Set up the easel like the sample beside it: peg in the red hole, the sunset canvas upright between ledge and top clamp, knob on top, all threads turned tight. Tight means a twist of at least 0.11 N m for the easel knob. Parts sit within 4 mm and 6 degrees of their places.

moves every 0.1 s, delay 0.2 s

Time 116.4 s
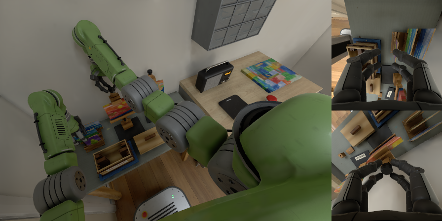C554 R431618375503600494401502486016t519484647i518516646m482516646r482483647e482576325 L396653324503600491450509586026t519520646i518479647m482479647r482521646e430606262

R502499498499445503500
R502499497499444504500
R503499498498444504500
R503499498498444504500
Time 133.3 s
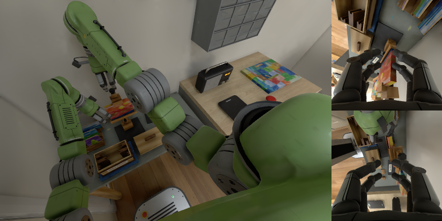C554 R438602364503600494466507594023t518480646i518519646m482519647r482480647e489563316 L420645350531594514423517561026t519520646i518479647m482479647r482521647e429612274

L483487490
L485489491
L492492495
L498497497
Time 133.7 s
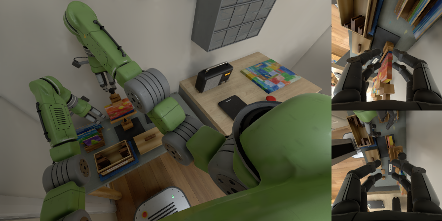C554 R438602364503600494466507594023t518480646i518519646m482519647r482480647e489563316 L413641346531594514423517561026t519521646i518479647m482479647r482521647e426609272

L501498499
L501499499e500485499
Le500485499
hold
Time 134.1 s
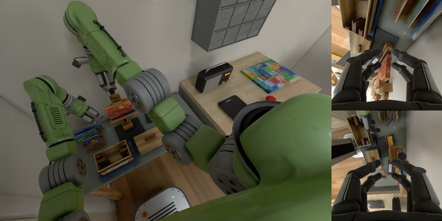C554 R438602364503600494466507594023t518480646i518519646m482519647r482480647e489563316 L412640346531594514423517561026t519521646i518479647m482479647r482521647e426607272

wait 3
L502499499
Le500489500
L502499499
hold
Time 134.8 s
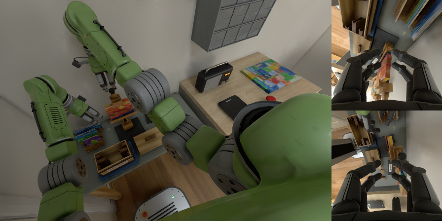C554 R438602364503600494466507594023t518480646i518519646m482519647r482480647e489563316 L412640346531594514423517561026t519521646i518479647m482479647r482521647e426607272

Le499491501
hold
hold
R508499493507500504500t500499500i500502500m500502500r500499500 L496491493t500501500i500499500m500499500r500501499
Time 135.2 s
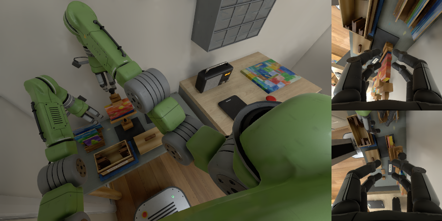C554 R438602364503600494466507594023t518480646i518519646m482519647r482480647e489563316 L412640346531594514423517561026t519521646i518479647m482479647r482521647e426606272

R514500486514500508500t500493500i500508500m500507500r500493500 L491482487t500507500i500494500m500493500r500506499
R520500480519500510500t500489500i500511500m500511500r500489500e528546464 L489477484t500510500i500491500m500490500r500509500
R521499479520500510500 L490477483i500492500r500508500
R521499480520500510500 L490478484
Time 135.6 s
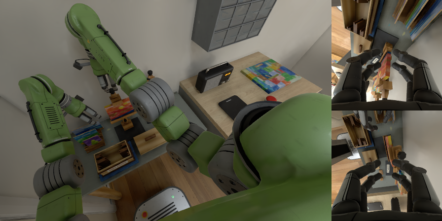C554 R441603361496600506466493594031t518476646i518523646m482523647r482477647e497575306 L410636342531594514422517561032t519524646i518476647m482476647r482524646e425602269

R518501483518500509500 L489479486
R515501486515500508500e517541478 L490482488
R509501492509500504500 L493489493
R505500496 L497495497
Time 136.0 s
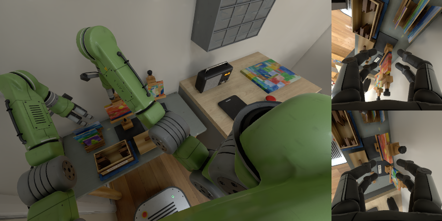C554 R448602355481592533469462587045t518469646i518530646m482530647r482469647e506594294 L405627337531594514422516561045t519531646i518470647m482469647r482530646e423594267

R502499499501500500500 L500498499
R501500499500500500500 Le501485498
Le501486498
hold
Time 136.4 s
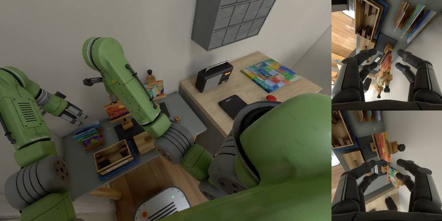C554 R449601353479590539470456585045t518469646i518530646m482531647r482469647e508596292 L404624336531594514423517561045t519531646i518470647m482469647r482530646e423592266

hold
hold
hold
hold
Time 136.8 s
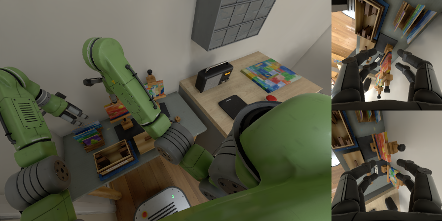C554 R449601353479590538470457585045t518469646i518530646m482531647r482469647e507596293 L404624336531594514423517561045t519531646i518470647m482469647r482530646e423592266

hold
hold
hold
hold
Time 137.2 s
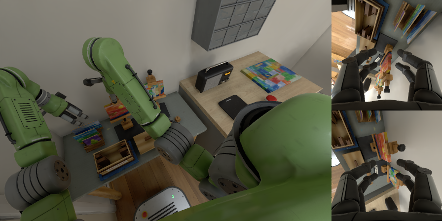C554 R449601353479590538470457585045t518469646i518530646m482531647r482469647e507596293 L404624336531594514423517561045t519531646i518470647m482469647r482530646e423592266

hold
hold
hold
hold
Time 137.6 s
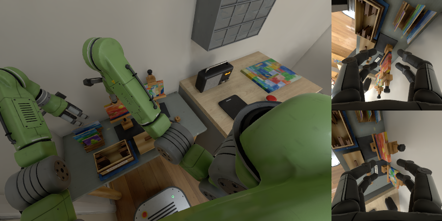C554 R449601353479590538470457585045t518469646i518530646m482531647r482469647e507596293 L404624336531594514423517561045t519531646i518470647m482469647r482530646e423592266

done
